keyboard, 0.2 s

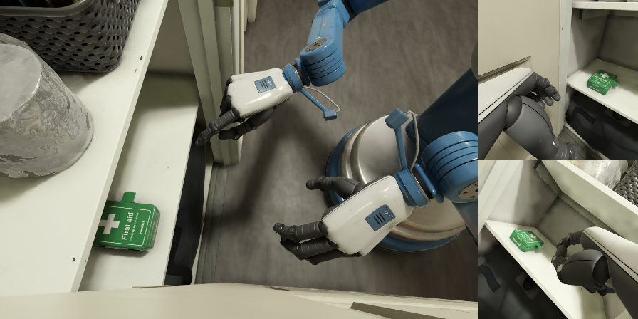R -30 607 348, -45 88 -14, -83 -47 -29, 0, tips 46 111 134, 41 156 172, 8 57 91, -14 54 84, -31 53 77. L 119 553 141, -48 82 31, 59 5 80, 101, tips 22 -5 177, 30 -127 178, 6 -127 178, -18 -128 173, -39 -130 154. Camera 745, -1 91 41, 100 1 0

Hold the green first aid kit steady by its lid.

R> f15 w1
